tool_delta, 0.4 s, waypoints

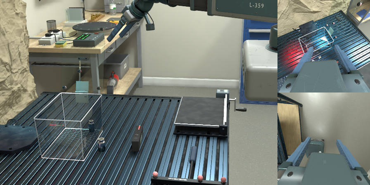R 891 411 1715, 0 100 0, 98 0 -21, 80. L -99 341 1545, -58 71 40, 57 0 82, 66. Camera 821, -1 35 94, 100 4 0

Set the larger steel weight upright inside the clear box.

R500500500500500500500 L524437523509500492500
